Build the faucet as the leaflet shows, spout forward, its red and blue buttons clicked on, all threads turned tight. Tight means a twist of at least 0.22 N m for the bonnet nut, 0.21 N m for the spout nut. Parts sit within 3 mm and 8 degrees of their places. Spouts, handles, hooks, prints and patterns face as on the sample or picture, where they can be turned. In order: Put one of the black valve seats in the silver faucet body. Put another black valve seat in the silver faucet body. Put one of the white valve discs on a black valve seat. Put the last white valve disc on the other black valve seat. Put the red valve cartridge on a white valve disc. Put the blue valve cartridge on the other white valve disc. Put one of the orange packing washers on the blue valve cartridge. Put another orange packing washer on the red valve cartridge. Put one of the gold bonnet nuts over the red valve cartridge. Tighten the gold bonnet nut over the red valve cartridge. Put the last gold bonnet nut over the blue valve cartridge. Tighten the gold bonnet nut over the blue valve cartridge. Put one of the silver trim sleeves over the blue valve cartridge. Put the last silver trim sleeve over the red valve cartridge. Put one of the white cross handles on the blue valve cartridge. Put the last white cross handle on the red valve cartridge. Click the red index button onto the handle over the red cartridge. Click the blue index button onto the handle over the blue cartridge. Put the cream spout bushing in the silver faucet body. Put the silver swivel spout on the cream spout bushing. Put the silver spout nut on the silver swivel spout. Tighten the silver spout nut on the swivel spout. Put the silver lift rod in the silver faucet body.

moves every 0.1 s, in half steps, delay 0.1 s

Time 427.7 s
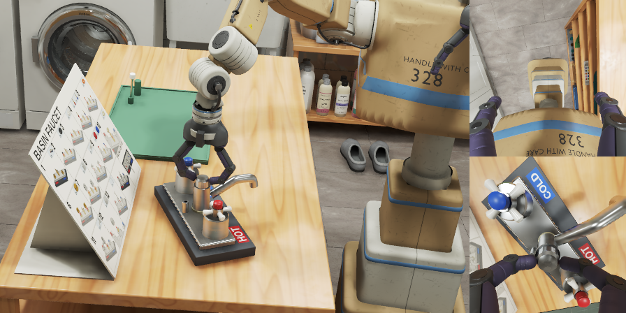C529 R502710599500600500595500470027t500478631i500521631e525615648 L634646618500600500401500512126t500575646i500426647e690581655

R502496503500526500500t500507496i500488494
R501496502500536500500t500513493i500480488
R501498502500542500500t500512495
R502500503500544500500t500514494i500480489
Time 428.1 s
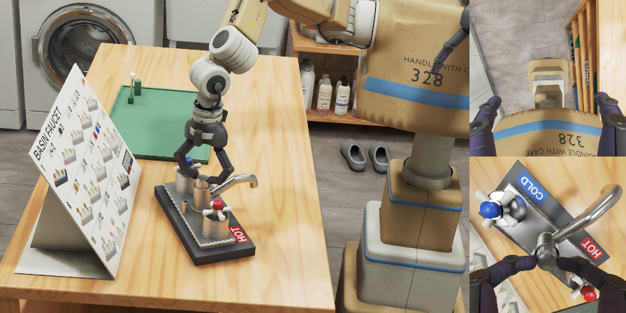C529 R502710599500600500587500450024t500478629i500519629e524616648 L635646618500600500401500512126t500575646i500426647e690581655

R502498503500546500500i500479489
R501498502500548500500t500514493i500479488
R501500502500548500500i500479488
R502496503500500500500
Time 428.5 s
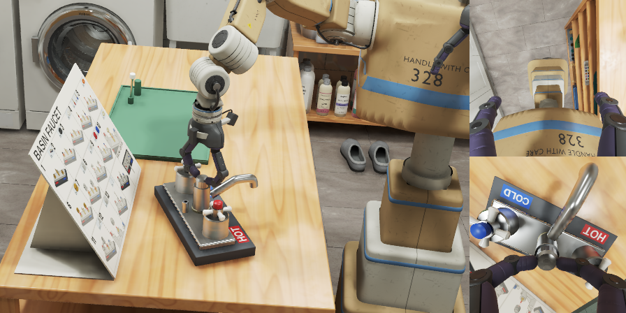C529 R502710599500600500562500422022t500479630i500518629e523618648 L635646618500600500401500512126t500575646i500426647e690581655

hold
hold
hold
hold
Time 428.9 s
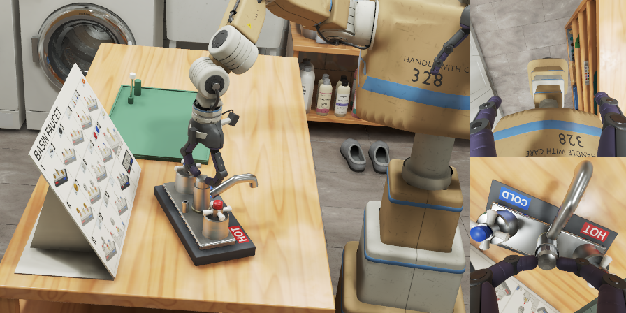C529 R502710599500600500568500427022t500480630i500518629e524617648 L635646618500600500401500512126t500575646i500426647e690581655

R502498503500500500500
R502498503500508500500t500516490i500476486
R502498503498516501500t500517490i500475485
R502498503498520501500t500518489i500474484
R502498503500520500500
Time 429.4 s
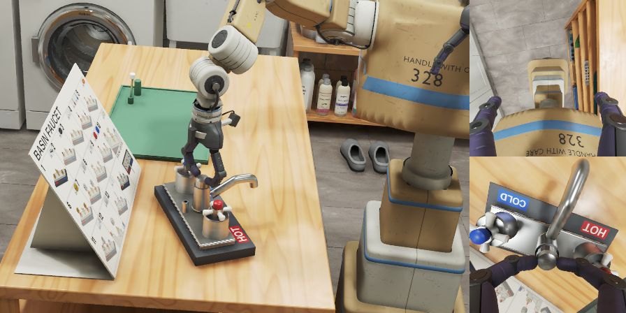C529 R502710599500600500562500422022t500480630i500518630e523618649 L635646618500600500401500512126t500575646i500426647e690581655

R504498502500514500500
hold
R502498503500504500500
hold
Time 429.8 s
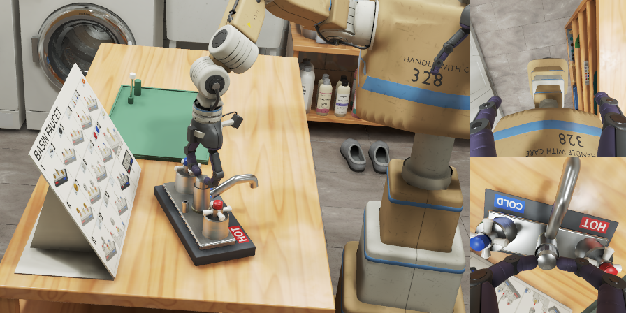C529 R502710599500600500556500417022t500480630i500518630e523618649 L635646618500600500401500512126t500575646i500426647e690581655

Rt500514492i500479489
R502498503500500500500t500505498i500492497
R502498503500498500500t500499500i500501500
R502498503500498500500t500497500i500503500
R502498503500498500500t500494500i500505500
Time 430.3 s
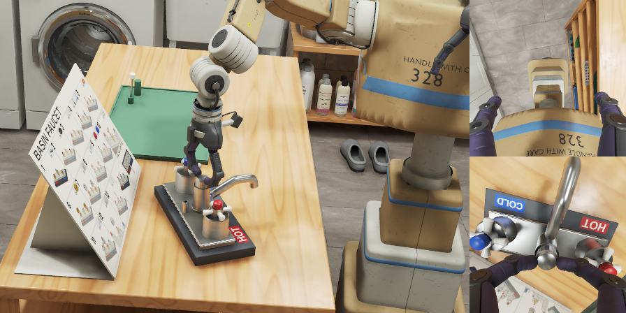C529 R502710599500600500558500418024t500479630i500519630e523618649 L635646618500600500401500512126t500575646i500426647e690581655

R503496500500496500500t500494500i500507500
R503494500500496500500t500497500i500506501
Ri500503500
Rt500501500
